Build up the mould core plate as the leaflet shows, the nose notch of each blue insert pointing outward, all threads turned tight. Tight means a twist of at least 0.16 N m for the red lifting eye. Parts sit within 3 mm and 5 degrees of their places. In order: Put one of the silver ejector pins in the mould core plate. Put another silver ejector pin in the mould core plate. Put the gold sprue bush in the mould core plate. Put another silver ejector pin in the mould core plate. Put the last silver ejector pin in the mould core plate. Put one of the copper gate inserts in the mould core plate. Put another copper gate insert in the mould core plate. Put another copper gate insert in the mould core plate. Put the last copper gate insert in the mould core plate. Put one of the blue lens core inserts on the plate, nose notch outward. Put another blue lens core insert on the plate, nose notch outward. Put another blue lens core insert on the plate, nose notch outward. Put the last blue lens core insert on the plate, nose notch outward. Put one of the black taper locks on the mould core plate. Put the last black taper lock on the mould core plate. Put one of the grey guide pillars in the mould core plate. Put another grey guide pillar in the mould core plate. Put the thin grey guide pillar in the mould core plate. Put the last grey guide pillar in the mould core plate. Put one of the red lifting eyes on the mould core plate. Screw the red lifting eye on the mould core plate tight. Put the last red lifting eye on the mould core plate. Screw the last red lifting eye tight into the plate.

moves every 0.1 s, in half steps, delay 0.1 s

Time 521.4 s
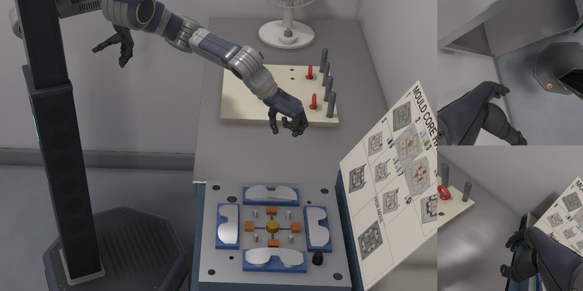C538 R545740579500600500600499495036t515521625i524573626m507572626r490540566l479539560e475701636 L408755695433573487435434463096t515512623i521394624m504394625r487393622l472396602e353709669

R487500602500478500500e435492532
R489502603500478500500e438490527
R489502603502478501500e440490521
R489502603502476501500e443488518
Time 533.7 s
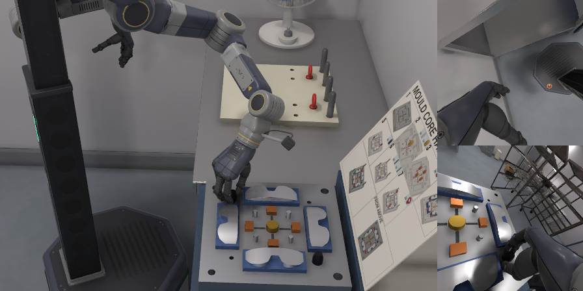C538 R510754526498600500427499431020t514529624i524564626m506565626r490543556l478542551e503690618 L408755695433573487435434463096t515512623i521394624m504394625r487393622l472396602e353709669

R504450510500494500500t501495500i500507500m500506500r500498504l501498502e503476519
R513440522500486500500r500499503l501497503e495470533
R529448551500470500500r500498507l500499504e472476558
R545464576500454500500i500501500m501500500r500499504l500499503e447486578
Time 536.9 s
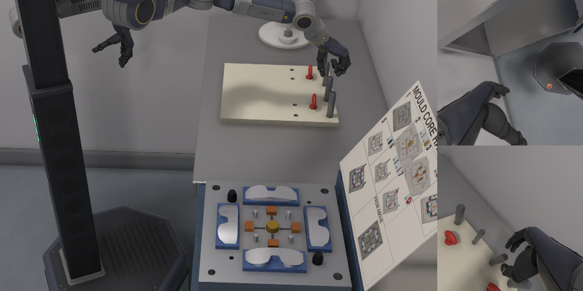C538 R586740651500600500598500522032t515524624i524571626m507570625r490540566l479539559e486673645 L408755695433573487435434463096t515512623i521394624m504394625r487393622l472396602e353709669

hold
hold
R500498496
hold
hold
R499498497
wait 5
R501508498
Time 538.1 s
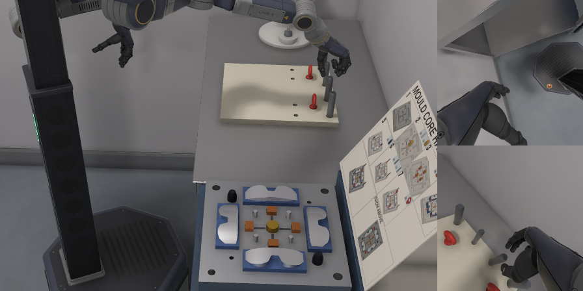C538 R586740651500600500598500522032t515524624i524571626m507570625r490540566l479539559e486673645 L408755695433573487435434463096t515512623i521394624m504394625r487393622l472396602e353709669

R501518498498498499500
R501526498
R499530497
R499528497
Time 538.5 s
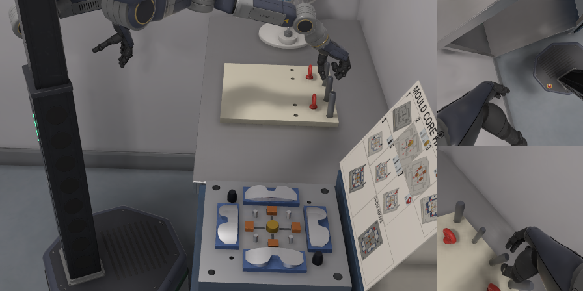C538 R587744651500600499597500523032t515524624i524571626m507570625r490540566l479539559e487675644 L408755695433573487435434463096t515512623i521394624m504394625r487393622l472396602e353709669

R498520499
R496510499
hold
hold
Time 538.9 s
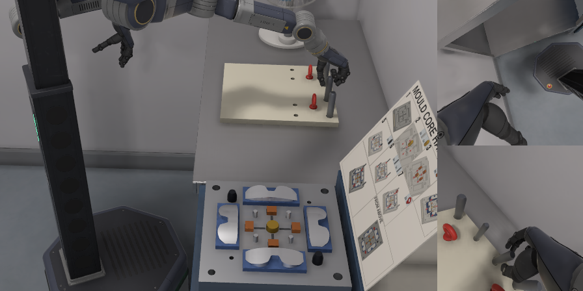C538 R587748651500600499597500523032t515524624i524571626m507570625r490540566l479539559e487678643 L408755695433573487435434463096t515512623i521394624m504394625r487393622l472396602e353709669

hold
Rt500505500i500494500m500495500
hold
Ri500494500m500494500
Rt500504500i500494500m500494500
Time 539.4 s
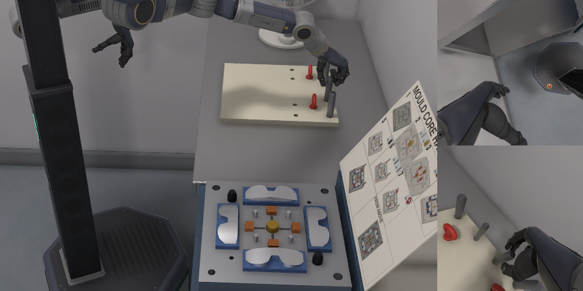C538 R587748651500600500597500523025t515527624i524566626m507566626r490540566l479539559e487678643 L408755695433573487435434463096t515512623i521394624m504394625r487393622l472396602e353709669

Rt500504500i500494500m500494500
Rt500504500i500494500m500494500
Rt500501500m500494500
Rt501503499m500498499
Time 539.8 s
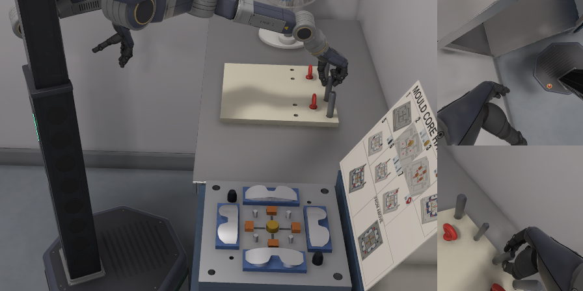C538 R587748651500600500597500523015t515530625i524561626m507560626r490540566l479539559e487678643 L408755695433573487435434463096t515512623i521394624m504394625r487393622l472396602e353709669

Rt501510497i499496498m499497497r500501498l500500499
Rt502517495i499494497m499495496r500500497l501500497
R499490497t501517495i498493497m499493497
R499474497i498492497r500500497l501501497e500482506
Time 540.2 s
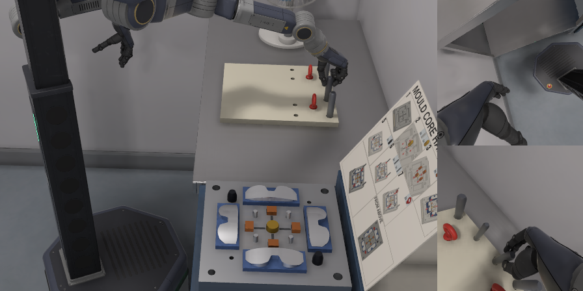C538 R587748651500600500597500523013t515531624i524559625m506559625r490540565l479539558e487678643 L408755695433573487435434463096t515512623i521394624m504394625r487393622l472396602e353709669

R498454495501502498500i498491497r500500497l501500497e497472512
R496438488e492468514
R493424474500504500500r500500497l500500498e494462515
R491414458500508500500e494454515
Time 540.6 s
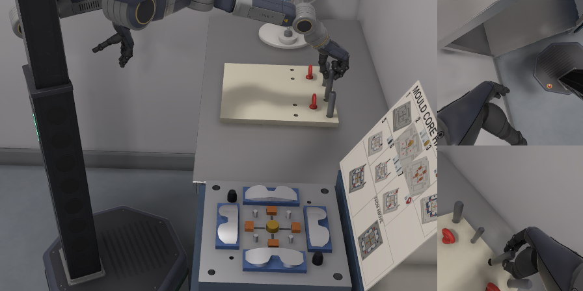C538 R587740650501600500598499522012t515532624i524560625m506559625r491540561l480539555e486672645 L408755695433573487435434463096t515512623i521394624m504394625r487393622l472396602e353709669

R489408446500510500500r499500497l500501498
R490410440500512500500
R487426430500514500500
R484450416500516500500r500501499l500501499e504474500
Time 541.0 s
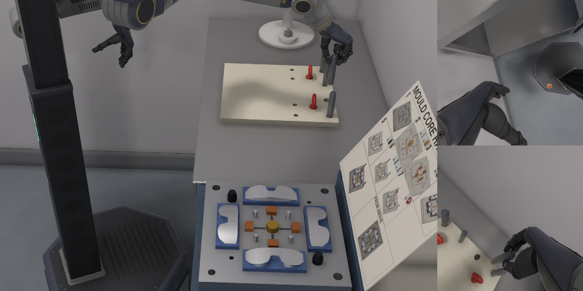C538 R585721639501600500599499515012t515532624i524559625m506559625r490540558l479540552e484663649 L408755695433573487435434463096t515512623i521394624m504394625r487393622l472396602e353709669

R483478403500518500500e510482496
R482498396500520500500e514494491 Le502504501
R482508394498520499500r500501499l500501499e520504487
R482510394498520499500e524504484
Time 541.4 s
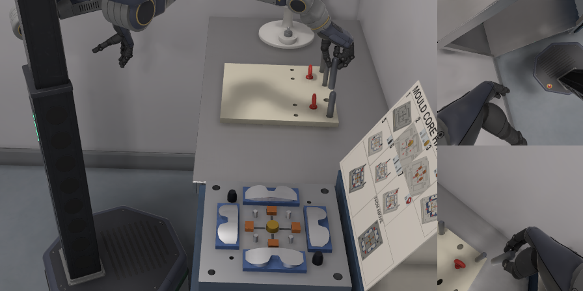C538 R582715619501600500600499501012t515532624i524559625m506559625r490541557l479541552e485659648 L408755695433573487435434463096t515512623i521394624m504394625r487393622l472396602e353710669

R480512395500520500500e527506481
R481512397500520500500r500502499e530504478
R482512396500520500500
R482510396498520499500
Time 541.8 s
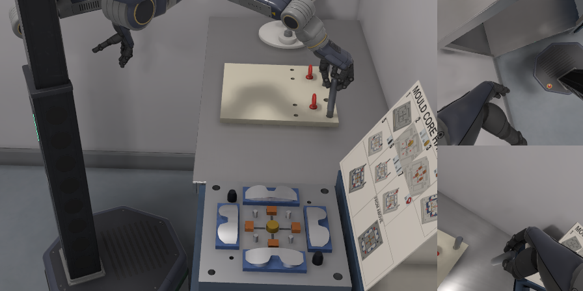C538 R578718595501600500599498485012t515532624i524559625m506559625r490542556l478542551e491660644 L408755695433573487435434463096t515512623i521394624m504394625r487393622l472396602e353709669

R482510396498520499500e534512468
R480510395500522500500e539504462
R479512397500520500500e541504456
R481514397499520497500e538514455
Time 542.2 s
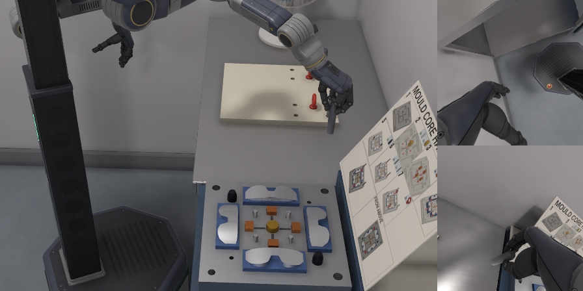C538 R575721572501600499595498470012t515532624i524559625m506559625r490543556l478542551e499662636 L408755695433573487435434463096t515512623i521394624m504394625r487393622l472396602e353709669

R481516397499520497500e538516448
R480518399500520500500e538514444
R483522409500518500500e532516446
R486524423499516497500e526516450
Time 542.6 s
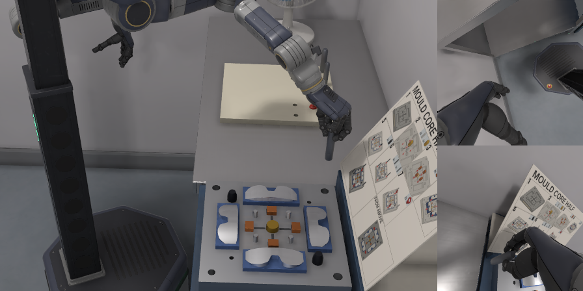C538 R571725549502600499590498455012t515532624i524559625m506559625r490543556l478542551e508665625 L408755695433573487435434463096t515512623i521394624m504394625r487393622l472396602e353709669

R487522441499512497500
R492522462500508500500
R495516481
R496504494
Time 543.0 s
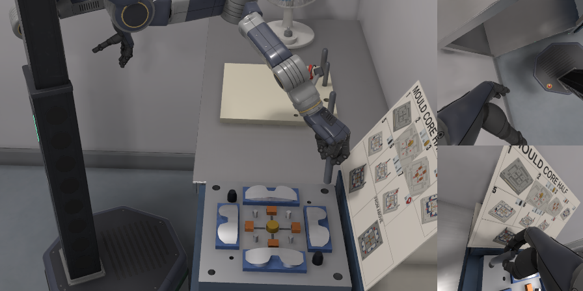C538 R569731535502600499585498447012t515532624i524559625m506559625r490543556l478542551e512668616 L408755695433573487435434463096t515512623i521394624m504394625r487393622l472396602e353709669

hold
hold
hold
hold
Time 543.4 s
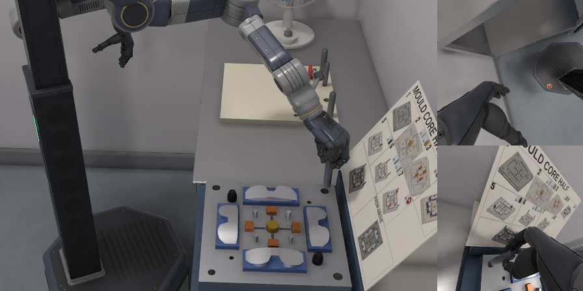C538 R569732534502600499585498447012t515532624i524559625m506559625r490543556l478542551e513669615 L408755695433573487435434463096t515512623i521394624m504394625r487393622l472396602e353709669

hold
R497496503
hold
hold
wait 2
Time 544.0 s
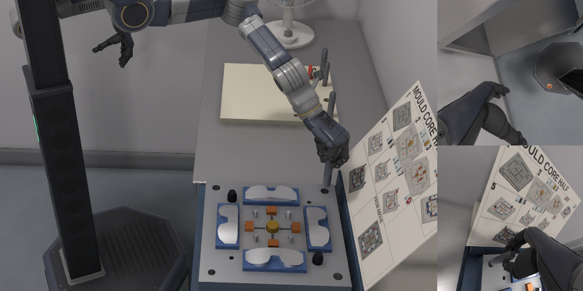C538 R569732535502600499585498447012t515532624i524559625m506559625r490543556l478542551e512669616 L408755695433573487435434463096t515512623i521394624m504394625r487393622l472396602e353709669

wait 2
R497498501
R497504501498500499500
R497508501497500501500
R497508503497500501500
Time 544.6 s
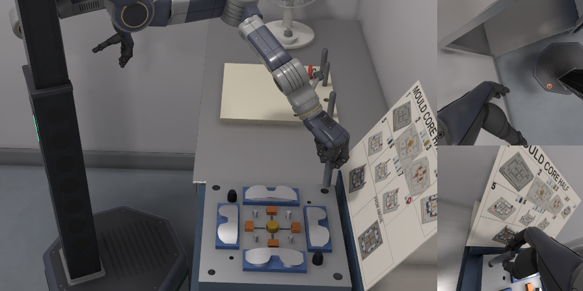C538 R569733535502600498585497447012t515532624i524559625m506559625r490543556l478542551e512670616 L408755695433573487435434463096t515512623i521394624m504394625r487393622l472396602e353709669

R497508503497500501500
R496508500
R497506501497500501500
R497504501
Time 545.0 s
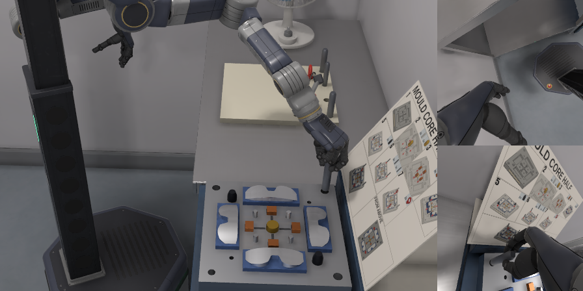C538 R568736535501600496585497447012t515532624i524559625m506559625r490543556l478542551e512672617 L408755695433573487435434463096t515512623i521394624m504394625r487393622l472396602e353709669

R497504501500500500500
R497504501
R497502501
R497502501
